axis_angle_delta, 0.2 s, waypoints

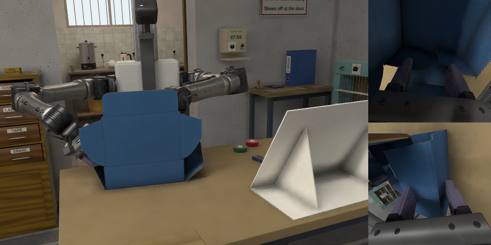R 606 -192 82, -1 66 -75, 1 -75 -66, 55. L 610 61 85, 2 0 -100, -100 -2 -2, 60. Base. Camera 1623 -72 431, -96 15 -24, 16 99 -3

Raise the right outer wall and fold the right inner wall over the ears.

right position: -0.1 2.5 0.3; rotation: -1.00 -0.01 0.01 10.4
left position: -0.1 0.1 -0.8; rotation: 0.04 1.00 -0.08 0.6; gripper: 6.1
base: 0.0 0.0 0.0
